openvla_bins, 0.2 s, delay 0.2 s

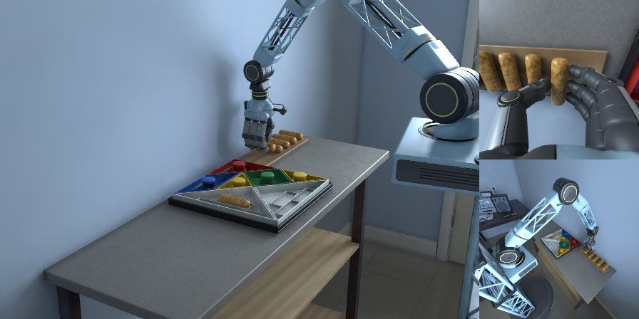R 82 -61 2292, 5 90 44, -53 40 -75, 27, tips 0 -26 176, 30 24 178, 0 24 178, -30 24 178. Camera 805, 0 -94 -35

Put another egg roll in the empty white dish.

138 134 94 131 161 137 20 128 128 128 128 128 128 128 128 128 128 128 128
